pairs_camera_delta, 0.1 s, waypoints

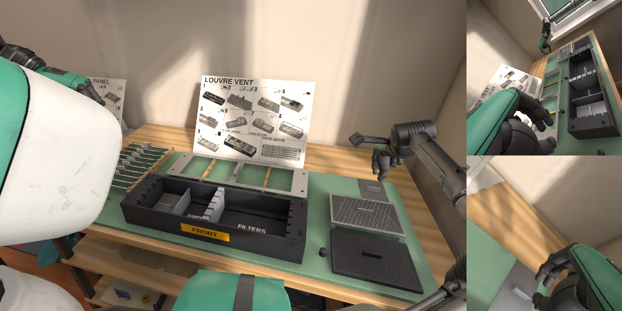R 420 53 706, 17 82 55, 28 -57 77, 15, tips 15 32 124, 23 62 125, 6 62 126, -10 40 66, -21 39 60. L -344 -82 586, 21 82 53, -97 25 1, 14, tips 15 -32 124, 24 -61 126, 7 -61 125, -10 -40 66, -21 -39 59. Base. Camera 499, -1 -85 -52

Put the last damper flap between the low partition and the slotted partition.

R: position x=-1 y=+13 z=+9 rotation rx=+0.2 ry=+0.1 rz=-0.1 grip=-1 thumb thumb_x=+0 thumb_y=-1 thumb_z=+0 index index_x=+0 index_y=+0 index_z=+0 ring ring_x=+0 ring_y=+0 ring_z=+0 little little_x=+0 little_y=+0 little_z=-1 | L: position x=+0 y=+0 z=+0 rotation rx=+0.0 ry=+0.0 rz=+0.2 grip=-1 thumb thumb_x=+0 thumb_y=+0 thumb_z=+0 index index_x=+0 index_y=+0 index_z=+0 middle middle_x=+0 middle_y=+0 middle_z=-1 ring ring_x=+0 ring_y=-1 ring_z=-1 little little_x=+0 little_y=+0 little_z=+0 | base forward=+0 left=+0 turn_left=+0.0
